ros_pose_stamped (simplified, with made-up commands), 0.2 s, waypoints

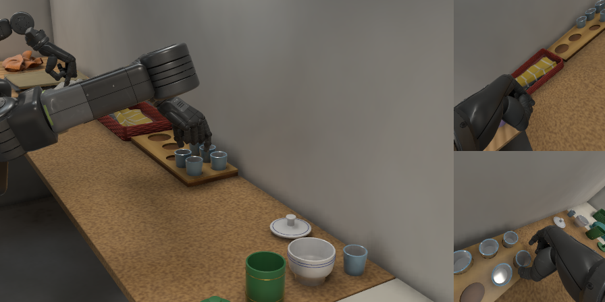R 546 -222 97, 21 6 -98, 30 -95 0, 38, tips 15 11 124, 15 83 125, 6 44 74, -10 40 66, -21 39 60. L 539 355 152, -5 -9 -99, -90 44 0, 0, tips 21 -44 81, 17 -48 125, 6 -43 74, -10 -40 66, -22 -39 60. Base. Camera -392 -1237 602, 68 65 -35, 69 -72 0
right_pose: {position: {x: 0.5459, y: -0.2219, z: 0.0971}, orientation: {x: -0.983, y: -0.151, z: -0.107, w: 0.014}}
right_gripper: {position: 0.0376}
right_thumb: {thumb_x: 0.0149, thumb_y: 0.0108, thumb_z: 0.1243}
right_index: {index_x: 0.0147, index_y: 0.0828, index_z: 0.1253}
right_middle: {middle_x: 0.0058, middle_y: 0.0439, middle_z: 0.0738}
right_ring: {ring_x: -0.0102, ring_y: 0.0403, ring_z: 0.0659}
right_little: {little_x: -0.0212, little_y: 0.0388, little_z: 0.0598}
left_pose: {position: {x: 0.5393, y: 0.3546, z: 0.1522}, orientation: {x: 0.527, y: -0.848, z: 0.028, w: 0.044}}
left_gripper: {position: 0.0000}
left_thumb: {thumb_x: 0.0207, thumb_y: -0.0444, thumb_z: 0.0806}
left_index: {index_x: 0.0172, index_y: -0.0480, index_z: 0.1246}
left_middle: {middle_x: 0.0061, middle_y: -0.0433, middle_z: 0.0744}
left_ring: {ring_x: -0.0103, ring_y: -0.0402, ring_z: 0.0664}
left_little: {little_x: -0.0222, little_y: -0.0389, little_z: 0.0595}
base: {forward: 0.0000, left: 0.0000, turn_left: 0.000}

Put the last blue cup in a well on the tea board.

right_pose: {position: {x: 0.5397, y: -0.2655, z: 0.0991}, orientation: {x: -0.985, y: -0.138, z: -0.107, w: 0.012}}
right_gripper: {position: 0.0374}
right_thumb: {thumb_x: 0.0148, thumb_y: 0.0105, thumb_z: 0.1243}
right_index: {index_x: 0.0148, index_y: 0.0830, index_z: 0.1253}
right_middle: {middle_x: 0.0058, middle_y: 0.0439, middle_z: 0.0739}
right_ring: {ring_x: -0.0103, ring_y: 0.0404, ring_z: 0.0658}
right_little: {little_x: -0.0209, little_y: 0.0387, little_z: 0.0599}
left_pose: {position: {x: 0.5392, y: 0.3548, z: 0.1522}, orientation: {x: 0.527, y: -0.848, z: 0.028, w: 0.044}}
left_thumb: {thumb_x: 0.0207, thumb_y: -0.0445, thumb_z: 0.0806}
left_index: {index_x: 0.0173, index_y: -0.0483, index_z: 0.1242}
left_ring: {ring_x: -0.0103, ring_y: -0.0402, ring_z: 0.0663}
left_little: {little_x: -0.0221, little_y: -0.0389, little_z: 0.0595}
